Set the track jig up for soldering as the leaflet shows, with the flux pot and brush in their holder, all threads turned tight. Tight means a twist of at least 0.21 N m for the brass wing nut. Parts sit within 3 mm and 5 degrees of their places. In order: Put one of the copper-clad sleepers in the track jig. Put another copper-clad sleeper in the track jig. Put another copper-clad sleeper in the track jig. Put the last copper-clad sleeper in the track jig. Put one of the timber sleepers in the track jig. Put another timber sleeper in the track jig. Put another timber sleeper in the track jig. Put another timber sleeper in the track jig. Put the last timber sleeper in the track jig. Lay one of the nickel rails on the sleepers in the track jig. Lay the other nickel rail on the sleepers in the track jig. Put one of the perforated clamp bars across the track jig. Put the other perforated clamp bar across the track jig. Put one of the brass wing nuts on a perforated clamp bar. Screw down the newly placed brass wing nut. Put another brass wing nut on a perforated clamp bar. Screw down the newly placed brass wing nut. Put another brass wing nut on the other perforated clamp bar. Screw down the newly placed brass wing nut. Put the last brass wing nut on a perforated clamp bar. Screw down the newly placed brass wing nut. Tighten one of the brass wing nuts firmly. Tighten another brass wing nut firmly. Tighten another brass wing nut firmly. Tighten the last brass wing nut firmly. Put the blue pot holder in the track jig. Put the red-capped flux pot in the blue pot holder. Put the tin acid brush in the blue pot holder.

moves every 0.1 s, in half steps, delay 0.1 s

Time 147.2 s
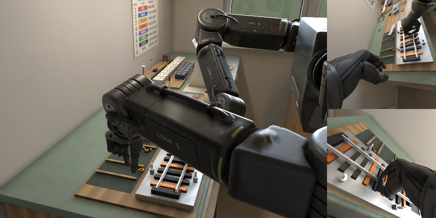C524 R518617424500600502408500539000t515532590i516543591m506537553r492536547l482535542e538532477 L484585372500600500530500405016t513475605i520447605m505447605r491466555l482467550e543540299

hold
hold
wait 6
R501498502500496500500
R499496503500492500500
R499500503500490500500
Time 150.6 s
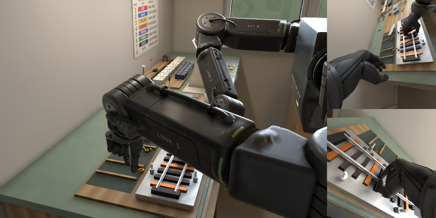C524 R518619424500600501407499536000t515530590i516545591m506537553r492536547l482535542e538535480 L484585372500600500530500405016t513475605i520447605m505447605r491466555l482467550e543540299

R503500501t500494500i499507500m500499503r500499502l500499501
Rt500496500m500499506r500499503l500498504
Rt500499500m500499506r500497504l500499503
Rm500500505r500499505l500500504
Rm500500504l501499503
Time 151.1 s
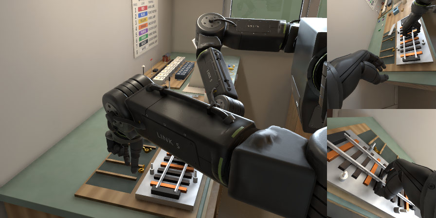C524 R518619424500600501407499536005t515526590i515552591m506536559r492534551l481534546e538535480 L484585372500600500530500405016t513475605i520447605m505447605r491466555l482467550e543540299

Rr500501503l501499503
Rr500500502l500500501
Rl500500502
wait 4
R503500503
hold
hold
hold
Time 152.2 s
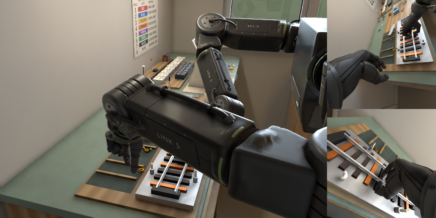C524 R518619424500600501407499536005t515526590i515552591m506536562r492534555l482533550e538536480 L484585372500600500530500405016t513475605i520447605m505447605r491466555l482467550e543540299

R502480504
R500460509t500497501i500503500e505462511
R488446533498504501500t499492501i499509500e512422519
R477446562496506502500t499491500i498511500e522408530
R465458591496510502500t499492500i499508500e530426559
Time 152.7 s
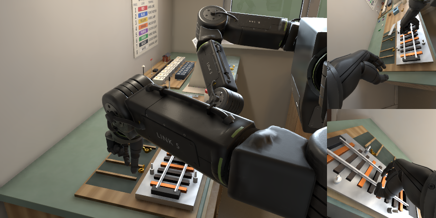C524 R516613427499600500407499536013t514521591i514558592m506536562r492534555l482533550e539530481 L484585372500600500530500405016t513475605i520447605m505447605r491466555l482467550e543540299

R458476610496512502500e534456579
R454490620496514502500e537478586
R452500625496514502500
R452502625494514502500
R451504624494514502500e547524593
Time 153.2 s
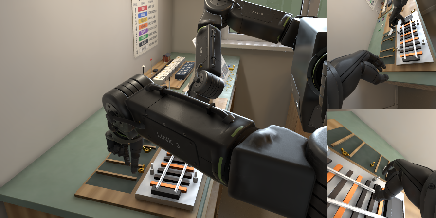C524 R507610449498600497410500544022t513516591i514563592m506536562r492534555l482533550e546520496 L484585372500600500530500405016t513475605i520447605m505447605r491466555l482467550e543540299

R451510624495514504500e549546592
R454518620497514503500e552562591
R463532601499512503500e539564566
R474540576498508501500e528560545
R485542546e515554524
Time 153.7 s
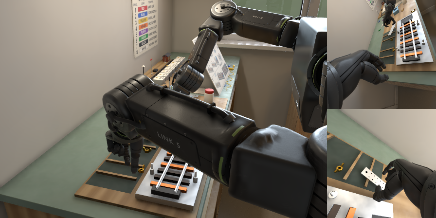C524 R497613473497600494415500552022t513515591i514563592m506536562r492534555l482533550e556528515 L484585372500600500530500405016t513475605i520447605m505447605r491466555l482467550e543540299

R494534522e508544514
R500522509501502502500e502532506
hold
hold
hold
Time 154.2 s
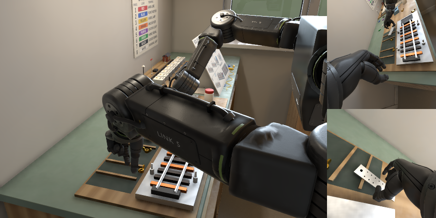C524 R495619477497600494416500554022t513515591i514563592m506536562r492534555l482533550e558536518 L484585372500600500530500405016t513475605i520447605m505447605r491466555l482467550e543539299

hold
R502504499
R501512497
R501522497498498501500
R501530497
R502526499
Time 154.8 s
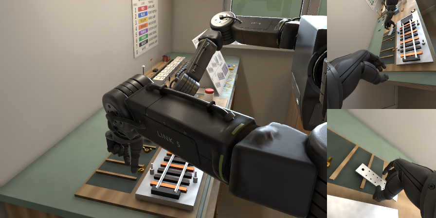C524 R495621476496600494415500553022t513515591i514563592m506536562r492534555l482533550e558538518 L484585372500600500530500405016t513475605i520447605m505447605r491466555l482467550e543539299

R503518501
hold
R503504501
hold
Rt500503500i500497500
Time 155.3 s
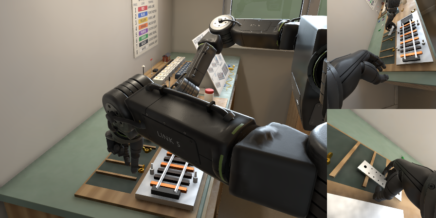C524 R495625476496600493415500553022t513515591i514563592m506536562r492534555l482533550e558541517 L484585372500600500530500405016t513475605i520447605m505447605r491466555l482467550e543539299

Rt501505500i501495500
hold
Ri500495500
Rt500498500i500499500
Rt499500499i500497499m500500499l500500499
Rt500503499i501496498m500500497r500500497l501500498
hold
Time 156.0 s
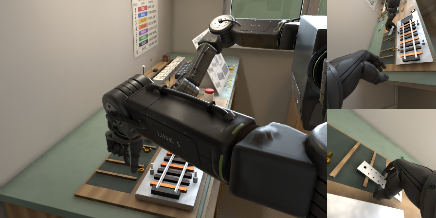C524 R495625476496600493415500553016t514518591i514559592m506536562r492534555l482533550e557541517 L484585372500600500530500405016t513475605i520447605m505447605r491466555l482467550e543539299

Rt501506499i501495499m500500497l501500498
Rm500500497r500500498l500500498
Rr500500498l500500498
Rm500500497r500500498l500500498
Rr500500498l500500498
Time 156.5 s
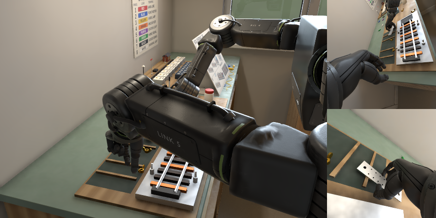C524 R495625476496600493415500553015t514519591i515558592m506536557r492534551l482533546e557541517 L484585372500600500530500405016t513475605i520447605m505447605r491466555l482467550e543539299

R503494501
R503482501m500500498r499500498l500501498
R504458498500496500500e504470505 Le496500502
R508428492503488501500e511452510
R518414481503470501500t500505498m500501499r500501499l500501499e521440517
R528416468505450502500e530438524
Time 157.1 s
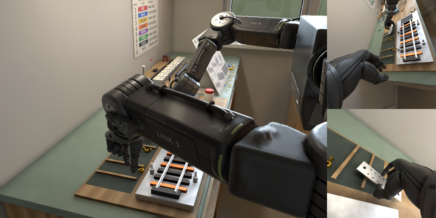C524 R495619476496600494414500551014t514520591i515558592m506536554r491534548l482534544e558537518 L484585372500600500530499405016t513475605i520447605m505447605r491466555l482467550e543539299

R536434458505432502500e532450523
R538458451505422502500e528462520
R541476448504418500500
R541484448503418501500i501494497r500501499e522490516
R542488447503418501500e520492515
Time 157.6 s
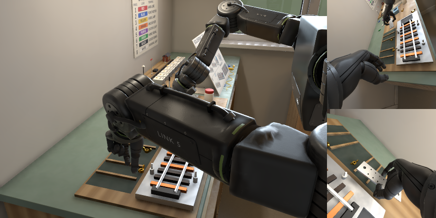C524 R502607467497600496400497509015t514520591i515558592m506537553r492535548l482535543e564527522 L484585372500600500530500405016t513475605i520447605m505447605r491466555l482467550e543539299

R543488449503416501500e516492511
R541490449503416501500e508486503
R541490449503416501500e501486497
R541490448503418501500e494482492
R540488446503418501500e487482484
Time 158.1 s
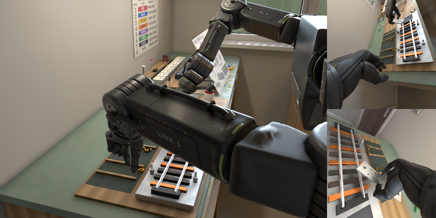C524 R510605457499600498412498452015t514520591i515558592m506537553r492535547l482535543e567525524 L484585372500600500530499405016t513475605i520447605m505447605r491466555l482467550e543539299

R540492446503418501500e481494482
R539498448502420499500e483518490
R534512453500428500500e478540490
R531528461499440498500
R521536473499458498500
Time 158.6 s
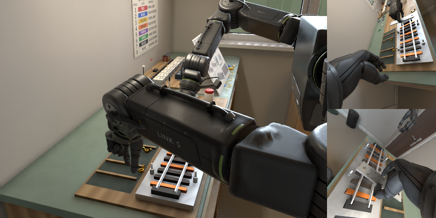C524 R517604446499600500452500412015t514520591i515558592m506537553r492535547l482535543e564525522 L484585372500600500530500405016t513475605i520447605m505447605r491466555l482467550e543539299

R513534486
R508524494498490501500
hold
hold
R503500501
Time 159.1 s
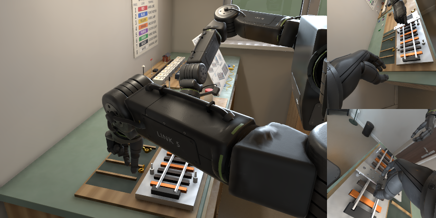C524 R520610443500600500469500405015t514520591i515558592m506537553r492535547l482535543e561532521 L484585372500600500530499405016t513475605i520447605m505447605r491466555l482467550e543539299

hold
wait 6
R503498501499500498500
R503500501498500494500
R502504504497500493500
R503508501
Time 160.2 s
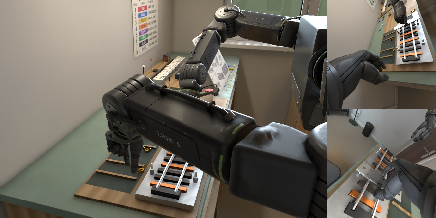C524 R520610443501600499469499405015t514520591i515558592m506537553r492535547l482535543e561533521 L484585372500600500530500405016t513475605i520447605m505447605r491466555l482467550e543539299

R503510501
R503510501
R503508501
R503506501
R503508501
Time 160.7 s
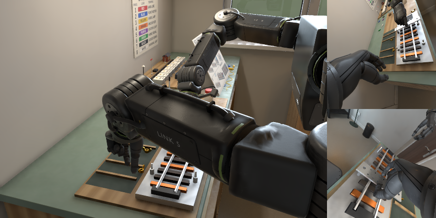C524 R520612443503600498469499405015t514520591i515558592m506537553r492535547l482535543e561535521 L484585372500600500530500405016t513475605i520447605m505447605r491466555l482467550e543539299

R503510501
R503512501
R503512501
R503512501
R503514501
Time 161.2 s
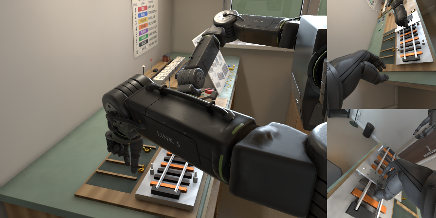C524 R520614443503600498469499405015t514520591i515558592m506537553r492535547l482535543e561537521 L484585372500600500530500405016t513475605i520447605m505447605r491466555l482467550e543539299

R503512501e497506497
R503508501e497504497
Re497500499
hold
hold
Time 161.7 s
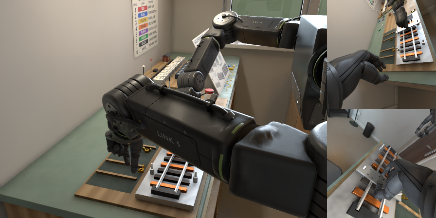C524 R520617443503600498469499405015t514520591i515558592m506537553r492535547l482535543e560538520 L484585372500600500530500405016t513475605i520447605m505447605r491466555l482467550e543539299

Rt500504498i500495498r500501500
Rt500502499i500498499
Rt500499500i501500500r500499500
Ri500501500r500499500
Rt500498500i500502500
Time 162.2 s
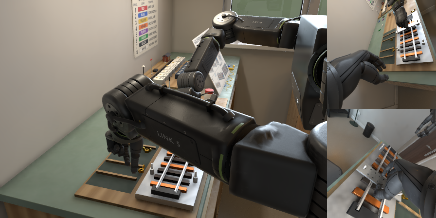C524 R520617443503600498469499405015t514520591i515558592m506537553r492535547l482535543e560537520 L484585372500600500530500405016t513475605i520447605m505447605r491466555l482467550e543539299

Rt499496500i499505500m500500502r500500501l500500501
Rt499497500i499504500m500500505r500500503l500499503
Rr500501504
Rm500500505r500499505l501499504
Rm499500504r500500503l500500503
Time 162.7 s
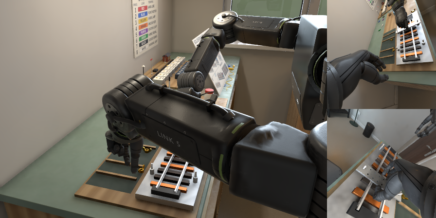C524 R520617443503600498469499405021t513516591i514563592m506537558r492535550l482534546e560537520 L484585372500600500530500405016t513475605i520447605m505447605r491466555l482467550e543539299

Rm499499504
Rr500500502l500500501
Rl500500501
hold
Rr500500501l500500501
R503494501r500499501l501499501
R503478501
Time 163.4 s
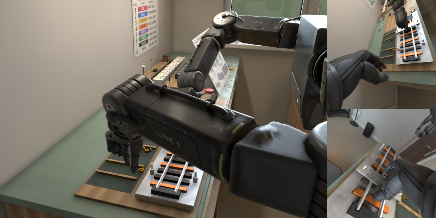C524 R520617443503600498469499405021t513516591i514563592m505536562r492535555l482534549e560537520 L484585372500600500530500405016t513475605i520447605m505447605r491466555l482467550e543539299

R502460510500506500500t500499500i500501500
R504446535500522500500e529450522
R505446563502542499500e552444539
R507462591502560499500e572464552
R507480606502572499500e586492559
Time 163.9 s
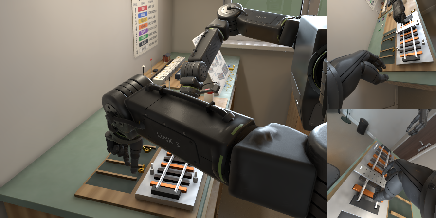C524 R520609447503600498460500408022t513515591i514563592m505536562r492534555l482533550e565531524 L484585372500600500530500405016t513475605i520447605m505447605r491466555l482467550e543539299

R509496616502578499500e596508561
R508502619502580499500e598520556
R506504619504580498500
R505504618504580500500
R506504619504582500500
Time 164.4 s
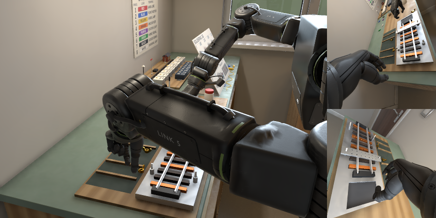C524 R521607473503600498415501447022t513515591i514564592m505536562r492534555l482533550e584532536 L484585372500600500530500405016t513475605i520447605m505447605r491466555l482467550e543539299

R506504619504582500500
R507506621504582500500
R507506621504582500500
R507506621504580500500
R506506619504580498500e528508505
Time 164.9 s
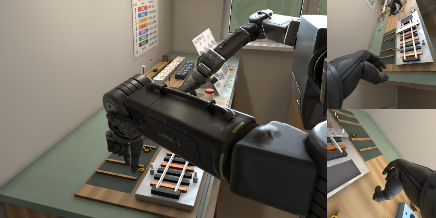C524 R522609498502600498400502502022t513515591i514564592m505536562r492534555l482533550e600537541 L484585372500600500530500405016t513475605i520447605m505447605r491466555l482467550e543539299

R506504619502580499500e520502502
R506504619502582499500e512500502
R506504619504582500500e504502498
R507506621504582500500e496502500
R507506621504582498500
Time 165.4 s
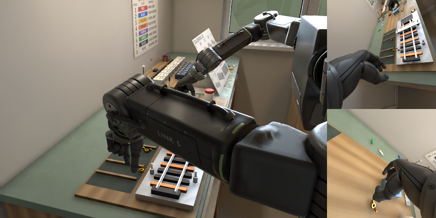C524 R522609520501600498414502552022t513515591i514564592m505536562r492534555l482533550e606538541 L484585372500600500530499405016t513475605i520447605m505447605r491466555l482467550e543539299

R506506619504582498500
R506504619504582498500e469496498
R505504618502580499500e463496494
R505504618503580501500e457496492
R505506618502580499500
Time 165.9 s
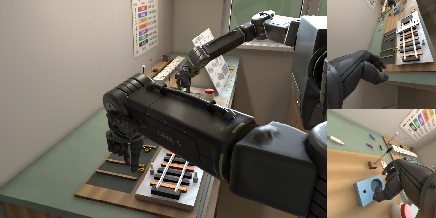C524 R523611547500600499462501593022t513515591i514564592m505536562r492534555l482533550e602538541 L484585372500600499530499405016t513475605i520447605m505447605r491466555l482467550e543539299

R506510615502580499500
R505520607502574499500
R503536584502560499500
R504544559502542499500
R503542532502524499500
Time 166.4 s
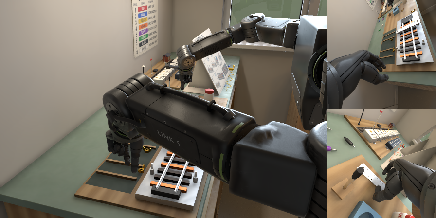C524 R524615569500600499513501599022t513515591i514564592m505536562r492534555l482533550e592540539 L484585372500600499530499405016t513475605i520447605m505447605r491466555l482467550e543539299

R504530514
R502516504
hold
hold
hold
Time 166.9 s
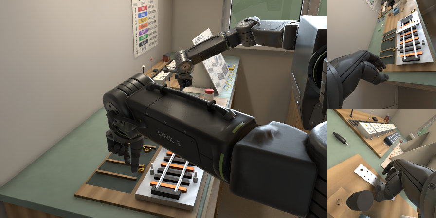C524 R524620572500600500520500598022t513515591i514564592m505536562r492534555l482533550e588544537 L484585372500600499530499405016t513475605i520447605m505447605r491466555l482467550e543539299

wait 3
R503500497
hold
hold
R502498499
hold
hold
R499504498
R499512498
R498524496
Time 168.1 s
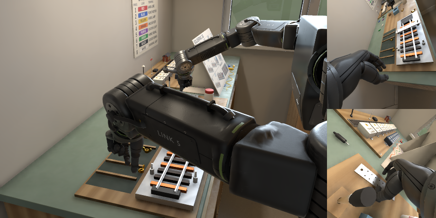C524 R524620572500600500520500598022t513515591i514564592m505536562r492534555l482533550e588544537 L484585372500600499530499405016t513475605i520447605m505447605r491466555l482467550e543539299

R501528497
R501526497
R502518499
hold
hold
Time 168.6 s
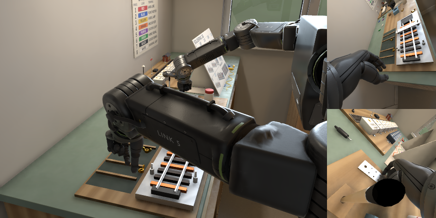C524 R523625572500600500520500598022t513515591i514564592m505536562r492534555l482533550e586546536 L484585372500600499530499405016t513475605i520447605m505447605r491466555l482467550e543539299

R502500499
Rt500503500i500497500
Rt501506500i501495500
hold
Ri501495500
Rt500500499i500497500
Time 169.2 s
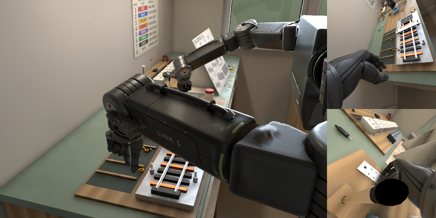C524 R523626572500600500520500598016t514519591i514560592m505536562r492534555l482533550e586547536 L484585372500600499530499405016t513475605i520447605m505447605r491466555l482467550e543539299

Rt500499499i500498499
Rt500501499i500496498m501500498r500500498l500500498
Rt500502499i500497498m501500497
Rt500504499i500496499r500500497
Rt500504499m500500497l500500498
Ri501495499m500500497r500500498
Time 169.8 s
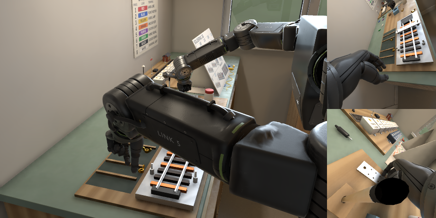C524 R523626572500600500520500598015t514520590i514558591m506536560r492534553l482533548e586547536 L484585372500600499530499405016t513475605i520447605m505447605r491466555l482467550e543539299

Rt500504499i501494498r500500498l501501498
Rm500500497r500500498l501501498
R502494499
R502482499m500500498r500500498l500500498e503488501
R502456499e509474505
